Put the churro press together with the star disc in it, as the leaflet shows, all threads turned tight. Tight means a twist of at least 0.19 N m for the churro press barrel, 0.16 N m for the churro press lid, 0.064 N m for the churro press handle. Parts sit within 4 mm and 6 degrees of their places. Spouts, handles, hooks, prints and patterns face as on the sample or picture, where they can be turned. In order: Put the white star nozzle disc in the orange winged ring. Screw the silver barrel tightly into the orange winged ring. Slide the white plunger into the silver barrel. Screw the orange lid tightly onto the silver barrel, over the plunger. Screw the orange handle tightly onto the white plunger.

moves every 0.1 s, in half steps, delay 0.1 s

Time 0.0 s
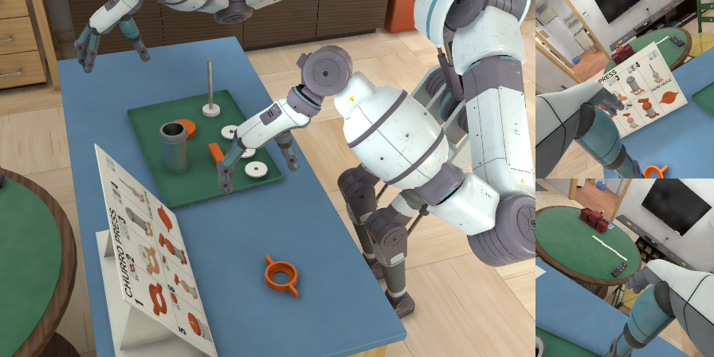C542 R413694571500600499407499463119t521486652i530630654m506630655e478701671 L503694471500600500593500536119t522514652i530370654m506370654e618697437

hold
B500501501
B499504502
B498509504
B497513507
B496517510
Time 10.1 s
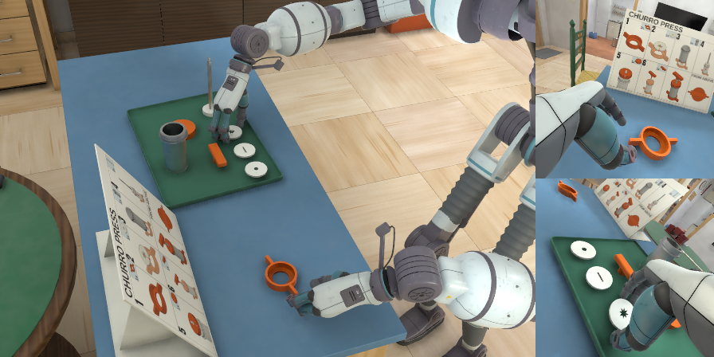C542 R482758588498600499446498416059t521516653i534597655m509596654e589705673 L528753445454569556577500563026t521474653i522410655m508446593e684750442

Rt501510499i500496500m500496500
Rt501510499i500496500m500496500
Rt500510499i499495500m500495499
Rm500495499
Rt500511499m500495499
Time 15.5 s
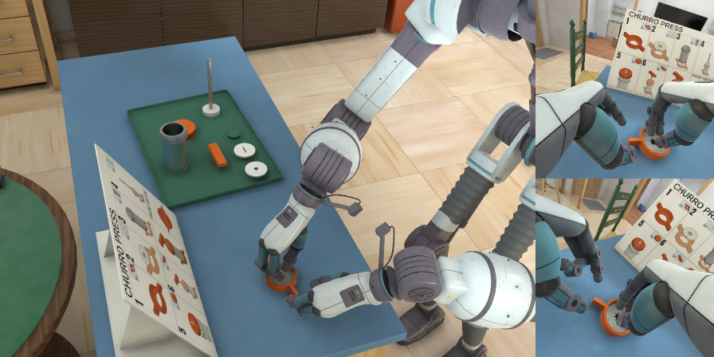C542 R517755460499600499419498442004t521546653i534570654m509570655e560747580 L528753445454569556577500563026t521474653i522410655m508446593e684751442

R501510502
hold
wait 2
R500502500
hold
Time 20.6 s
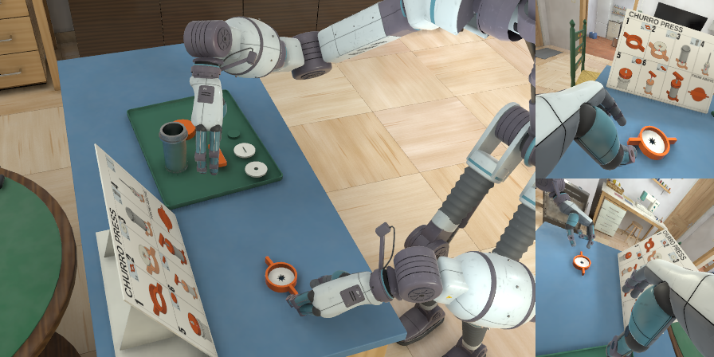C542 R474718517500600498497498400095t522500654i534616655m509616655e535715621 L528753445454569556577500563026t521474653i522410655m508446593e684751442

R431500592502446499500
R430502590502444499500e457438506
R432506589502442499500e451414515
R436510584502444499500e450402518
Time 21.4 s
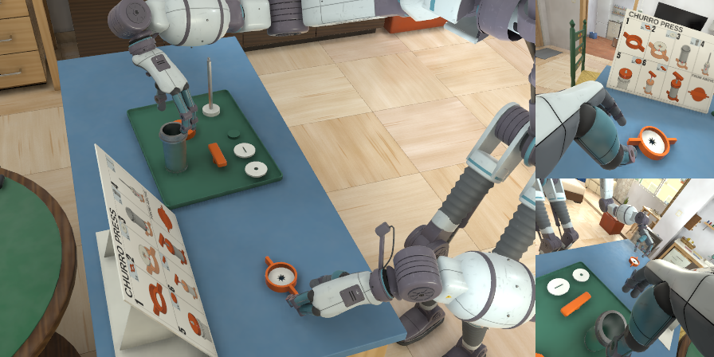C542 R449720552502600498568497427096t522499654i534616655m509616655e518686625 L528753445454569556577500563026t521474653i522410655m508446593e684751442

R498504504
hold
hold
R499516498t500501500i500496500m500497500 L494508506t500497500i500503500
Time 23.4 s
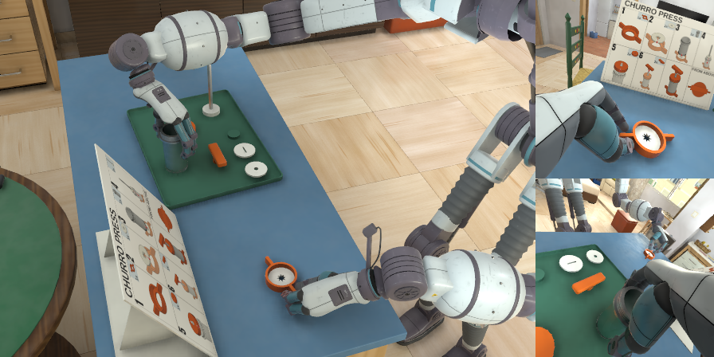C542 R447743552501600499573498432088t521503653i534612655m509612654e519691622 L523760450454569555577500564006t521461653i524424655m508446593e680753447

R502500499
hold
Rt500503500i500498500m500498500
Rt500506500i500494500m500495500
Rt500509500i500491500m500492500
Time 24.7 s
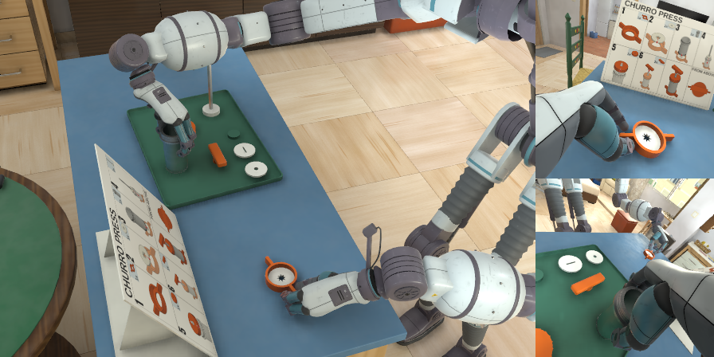C542 R448743551501600499573498432055t521519653i533595655m509595654e519692622 L523760450454569555577500564006t521461654i524423655m508446593e680753447

R507486491501492497500t501525495i499485497m499486497
R514472480501484497500i499484497m499485497
R529464458500474500500e484480484
R547468438500466500500e481472483
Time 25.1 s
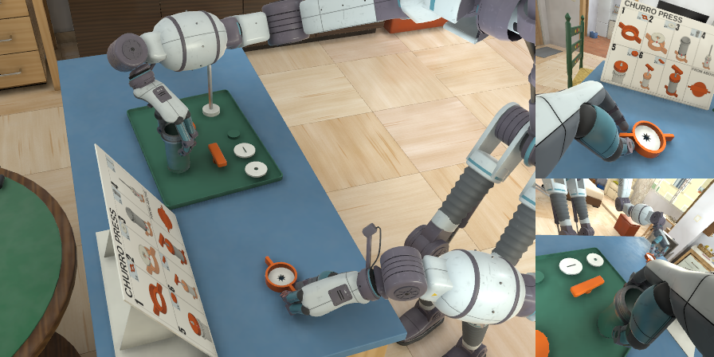C542 R449740550502600499577498436051t521522653i534594654m509594654e518691620 L523760450454569555577500564006t521461654i524423655m508446593e680753447

R558472424500462500500e477470476
R563480417500460500500e476474468
R563484414499460498500e474476460
R565486413499462498500e475478454
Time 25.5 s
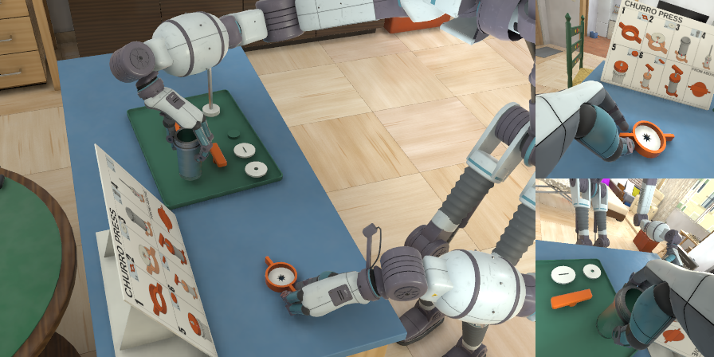C542 R460735535501600500591499459051t521522653i534594654m508594654e513685616 L523760450454569555577500564006t521461654i524423655m508446593e680753447

R565490413499464498500e475478450
R565490413499464498500e477480444
R565494413499464498500e476476440
R565492413499464498500e476470435
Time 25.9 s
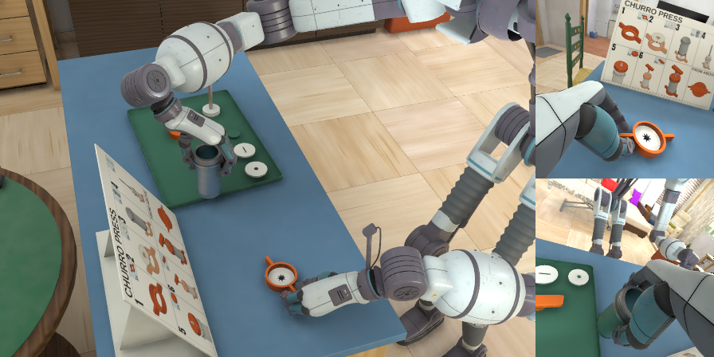C542 R474732516502600500599498486051t521522653i534594654m508594654e508681605 L523760450454569555577500564006t521461654i524423655m508446593e680753447

R563492414499464498500e477472430
R565496413499464498500e479472424
R565496413499464498500e480466419
R565494413498464501500e484464414
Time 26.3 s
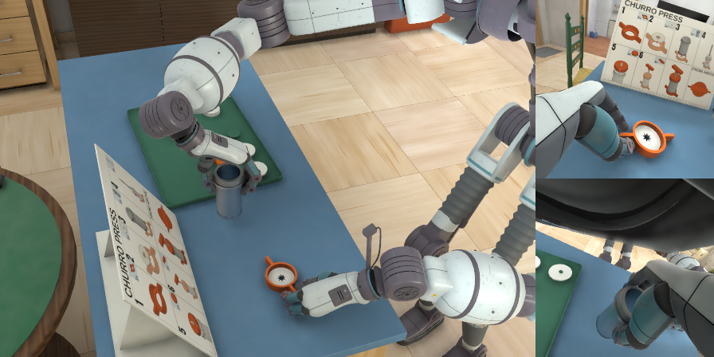C542 R488732498503600500599497513051t521522653i534594654m508594654e503675590 L523760450454569555577500564006t521461654i524423655m508446593e680753447

R566496415498464501500e489464409
R566498415500462500500e494470404
R564500416499462498500e498470394
R564504416499462498500e503462394
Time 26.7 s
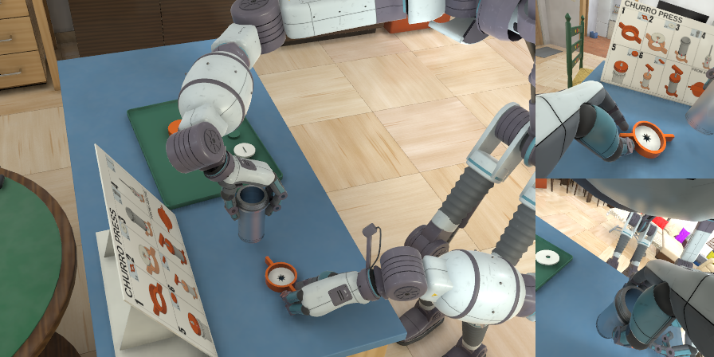C542 R502731479502600501592498539051t521522653i534594654m508594654e500668571 L523760450454569555577500564006t521461654i524423655m508446593e680753447

R558506422500464500500e507462398
R553512432500466500500e514480409
R537516453500474500500e513484432
R521516472498482501500e509480455
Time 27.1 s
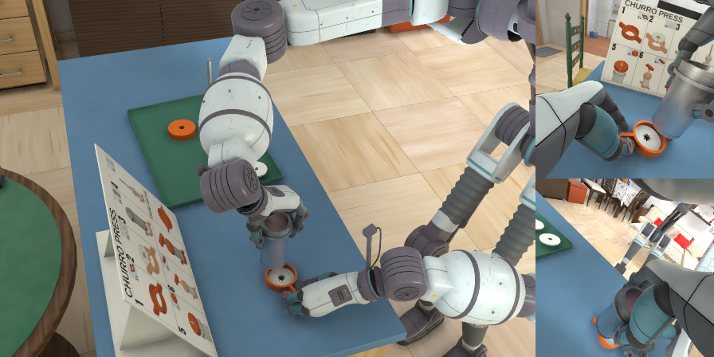C542 R514733463502600501578497563051t521522653i534594654m508594654e502661549 L523760450454569555577500564006t521461654i524423655m508446593e680753447

R507510489498490501500e504484479
Re501494495
hold
hold
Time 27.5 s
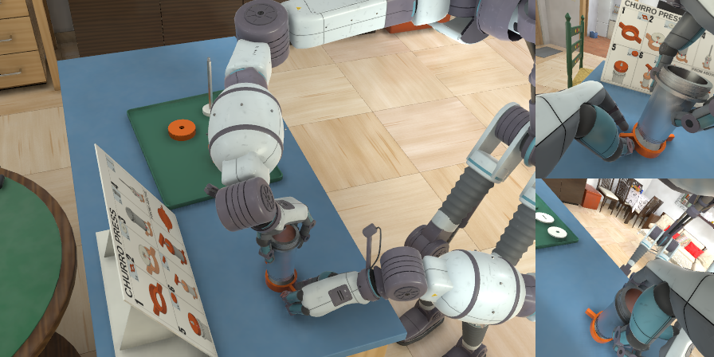C542 R517736459502600501572498569051t521522653i534594654m508594654e503659543 L523760450454569555577500564006t521461654i524423655m508446593e680753447

R503506501
R504512502
R502514503499500498500
R501512502
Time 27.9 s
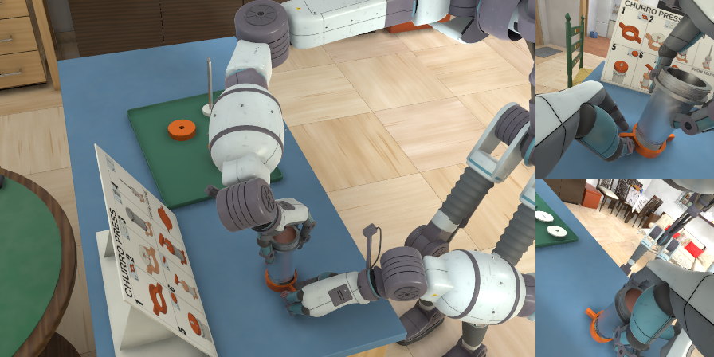C542 R517737459502600501572498569051t521522653i534594654m508594654e503659543 L523760450454569555577500564006t521461654i524423655m508446593e680753447

R501510502
R500508500
R500504500
hold
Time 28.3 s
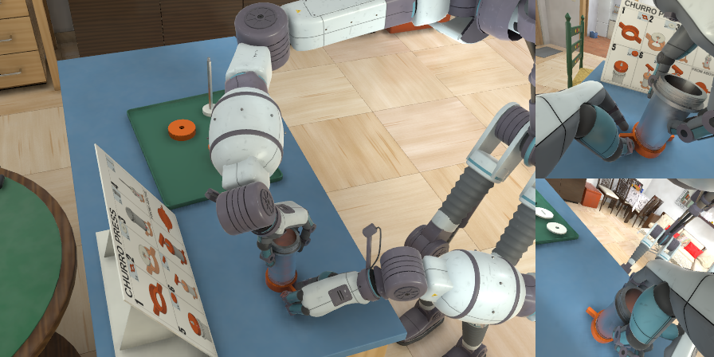C542 R517740460503600501572498569051t521522653i534594654m508594654e503661544 L523760450454569555577500564006t521461654i524423655m508446593e680753447

hold
hold
R500500500500504500500t502521496i498487498m500489497 L498502501t500495499i500503500
R500500500500506500500t502519497i498488499 Lt500494499i500504500
R500500500500508500500t502517498i499489499m501490498 Lt500494500i500504500
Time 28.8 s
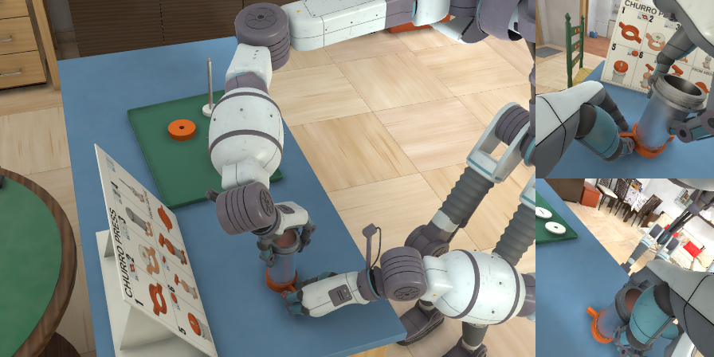C542 R518740460503600501573498568051t521522653i534594654m508594654e503661544 L523760450454569555577500564004t522459653i524424655m508446593e680753447

R500500500500510500500t502516498i499490499m501491498 Li501504500
R500500500498522501500i499491498m500492498e495500515 Lt500497500i501504500
R498502501498538501500t502516498 Lt500496500i501504500
R498502501500558500500i499492499m500493498e489508548 Lt500495500i500499500
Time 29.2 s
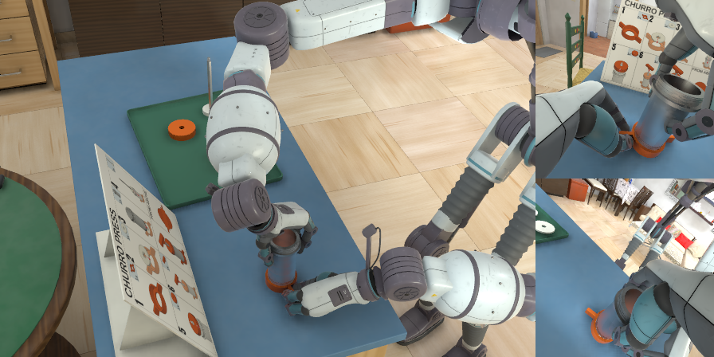C542 R518740459502600500581498558052t521521653i534593655m509593654e503661546 L523760450454569555577500564000t522454653i524428655m508446593e680753447

R498502501500576500500t502515498 Lt500498499i500503499
R499502503498594501500e486510594 Lt501494497i501509497m500500497
R499504503497606499500 Lt501490496i502515495m500501496
R498504504497610499500e490502622 Lt501487496i502515495
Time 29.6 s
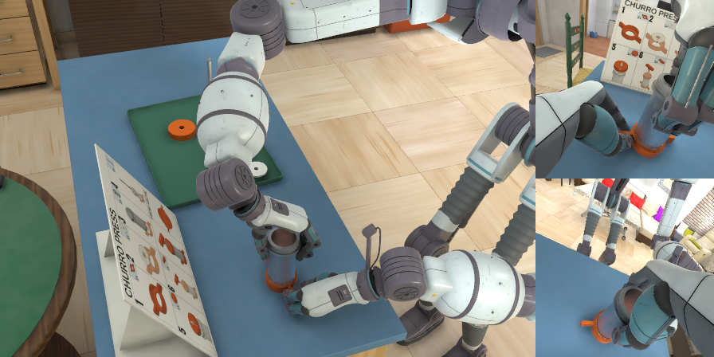C542 R517740459501600500600499503052t521521653i534594655m509594654e500663559 L523760450454569555577500564000t522453653i524429655m508446591e680753447

R498504504496610500500t502514498 Lm500500496
R499504503496602500500e498486608 Lt501488496m500500496
R499504503496594500500e500472591 Lm500500496
R499504503497582502500e499458566 Lm500500496
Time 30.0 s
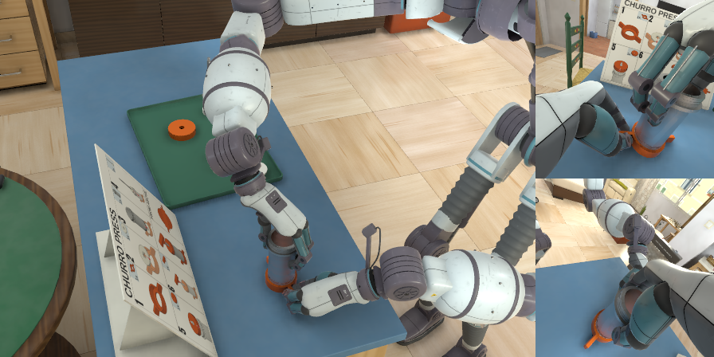C542 R517740460500600499574499433052t521521653i534594655m509594654e499662582 L523760450454569555577500564000t521452653i524429655m508446586e680753447

R501504502498566501500
R501504502498554501500e500468528 Lm500500496
R501504502498550501500
R500504500498550501500e498468513 Lm500499497
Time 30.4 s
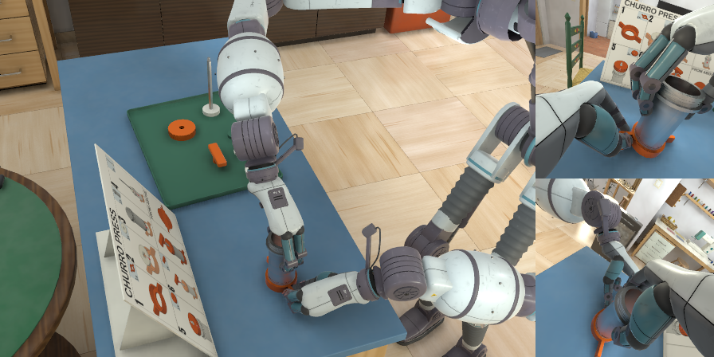C542 R517740460499600498535498406052t522521653i534593655m509593654e499654592 L523760450454569555577500564000t521452653i524430655m508446582e680753447

R501504502498552501500
R501504502500552500500
R500504500501550502500 Lm500499498
R500504500501552502500
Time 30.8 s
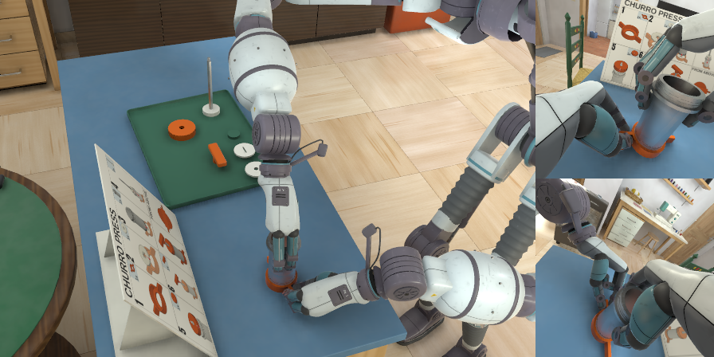C542 R518740460499600498498498400052t521521653i534593655m509593654e499652595 L523760450454569555577500564000t521452653i524430655m508445580e680753447

R502504499499562503500e504538495
R500504500499572503500
R502504499499580503500
R502504499501592502500e501550439
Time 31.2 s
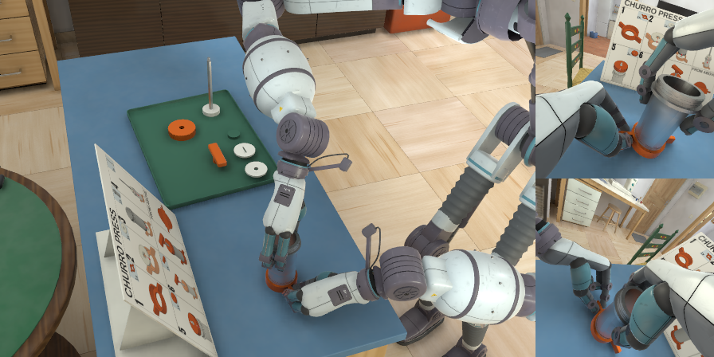C542 R518740460498600498453498412052t522521653i534593655m509593654e500659594 L523760450454569555577500564000t521452653i524430655m508444578e680753447

R501504497501604502500
R501504497502610503500e507554389
R501504497502612503500
R501504497502610503500e520554377
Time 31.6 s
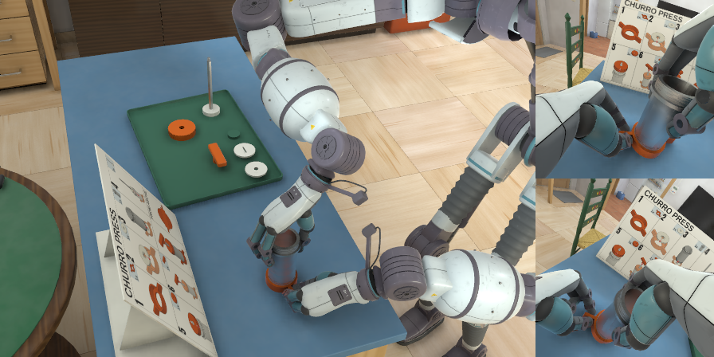C542 R518740460498600499405498468052t521520653i534593655m509593654e501670579 L523760450454569555577500564000t521452653i524429655m508444578e680753447

R503504498504606502500e517520379
R503504498505594501500e510480390
R501502497505576501500e504450407
R499502498504556502500e501446430
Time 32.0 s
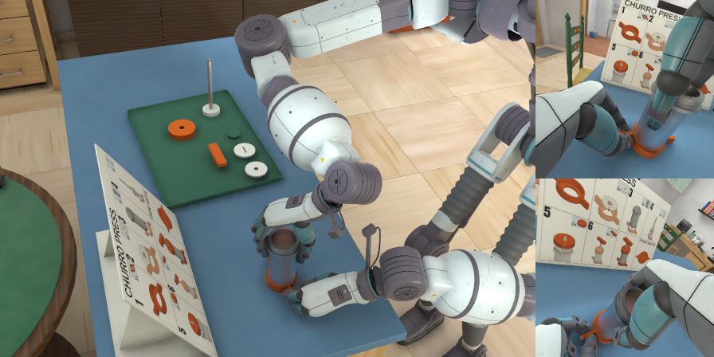C542 R518741460499600500408498539052t520520653i534593655m509593654e503675557 L523760450454569555577500564000t521452653i524429655m508444578e680753447

R499502498503538501500t504515498i498493499e500458453
R500502500502520499500
hold
hold
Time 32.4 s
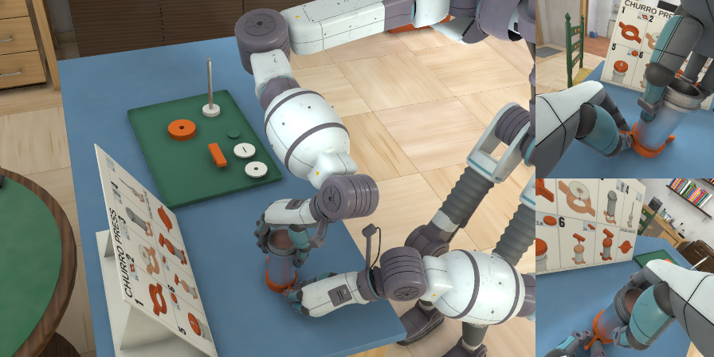C542 R518741460498600501420498560052t521520653i533593655m509593654e503666547 L523760450454569555577500564000t521452653i524429655m508444578e680753447

Rt503514499m500494499
R501502497503496501500t502507500i500497500m500497500e498484492
R502500499502494499500t499500500i501500500m500499500e496476493
R502500499502492499500t500499500i500501500m500501500e496480498
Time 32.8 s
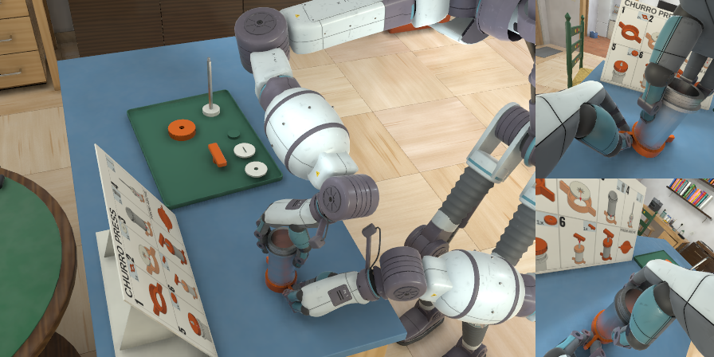C542 R518741460498600502419497558053t521520653i534594655m509594654e503665547 L523760450454569555577500564000t521452653i524429655m508444578e680753447

R503502501502488499500
R503500501500476500500t500499500i499501500m500501500
R503500501500462500500t500498500m500501500
R500500500499438498500t500495500i500505500m500505500e487466540
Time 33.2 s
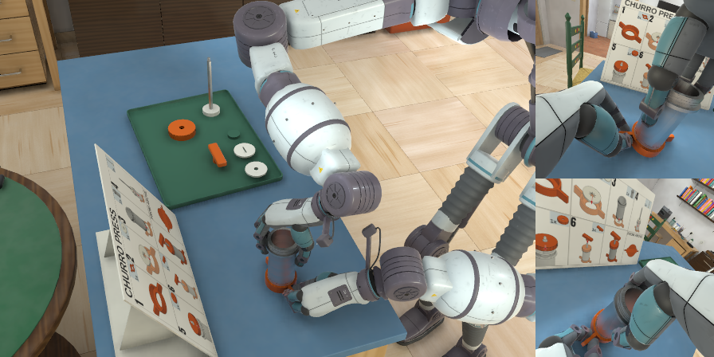C542 R518741460498600502412497547056t521519653i533596655m509595654e502662548 L523760450454569555577500564000t521452653i524430655m508444578e680753447

R500500500499416498500t500492500i500510500m500510500
R498498501499400498500t500492500i500511499m500510500e479446587
R500500504499392498500t500495500i500506499m500506500
R499498503498390497500e486452615
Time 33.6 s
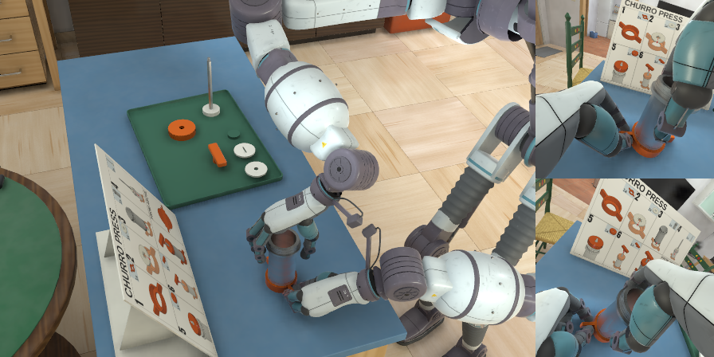C542 R518741459498600502401498485074t521511653i533606655m509605654e499653559 L523760450454569555577500564000t521452653i524430655m508444578e680753447

R499500503498390497500i500499500
R498498501498392497500e499458600
R497500502498398497500
R496498500497410495500e503450549
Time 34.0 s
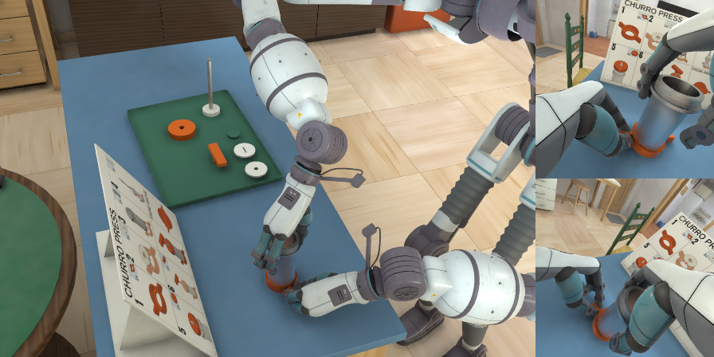C542 R518741460498600501441500419076t521510653i533606654m509606654e497644580 L523760450454569555577500564000t521452653i524430655m508444578e680753447

R498500501497424495500
R499496498498434497500e504422486
R499498498500444496500
R496496498500458496500
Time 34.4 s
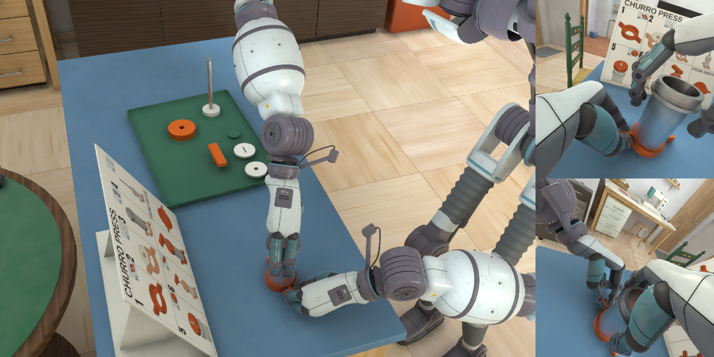C542 R519741460499600500493499400076t521510653i533606654m509606654e498632585 L523760450454569555577500564000t521452653i524430655m508444578e680753447

R495498499499470498500e508440458
R496498500500474500500e505464474
R498500501502474499500e500500488
R498498497502474499500
